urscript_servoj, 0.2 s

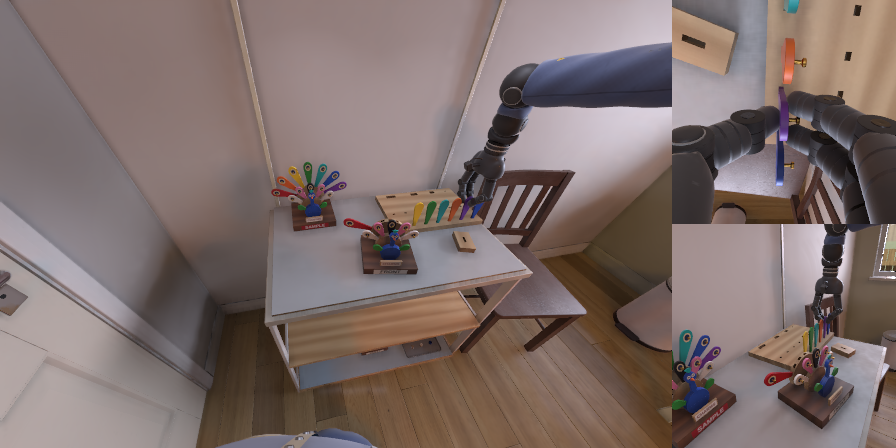R joints 121 40 -127 90 -72 22 117, 853 -359 879, 3 1 -100, 94 33 3, 2, tips 0 -13 176, 15 11 178, -15 11 178. Torso joints 512. Base. Camera 140 7 1336, 74 12 -66, 15 -99 -1
servoj([2.1104, 0.6931, -2.2194, 1.5715, -1.2546, 0.3836, 2.0456])
rq_move(252)
set_thumb([0.000, -0.013, 0.176])
set_index([0.015, 0.011, 0.178])
set_middle([-0.015, 0.011, 0.178])
set_torso([0.512])
set_base([0.000, 0.000, 0.0000])

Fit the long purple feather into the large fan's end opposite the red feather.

servoj([2.1229, 0.6924, -2.2142, 1.5683, -1.2695, 0.3935, 2.0397])
rq_move(255)
set_thumb([0.000, 0.002, 0.170])
set_index([0.015, -0.001, 0.173])
set_middle([-0.015, 0.000, 0.173])
